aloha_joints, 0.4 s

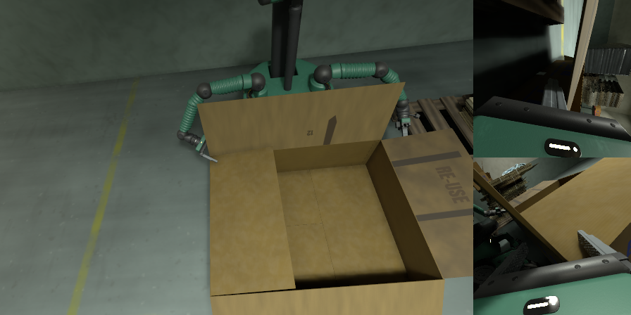R joints 82 79 21 68 28 91 -132, 356 -464 333, 44 85 -30, 84 -51 -21, 110. L joints 86 82 12 63 66 63 -64, 397 678 281, 91 -13 -39, 34 -30 89, 0. Torso joints 101. Base. Camera 1276 -307 1671, -55 -4 -84, 7 99 -9
[1.502, 1.428, 0.218, 1.099, 1.152, 1.101, -1.111, 0.00, 1.428, 1.370, 0.362, 1.182, 0.495, 1.581, -2.300, 1.00, 0.101, 0.000, 0.000, 0.000]

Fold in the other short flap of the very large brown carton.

[1.502, 1.426, 0.218, 1.101, 1.152, 1.100, -1.112, 0.00, 1.403, 1.373, 0.346, 1.171, 0.487, 1.557, -2.263, 1.00, 0.101, 0.000, 0.000, 0.000]
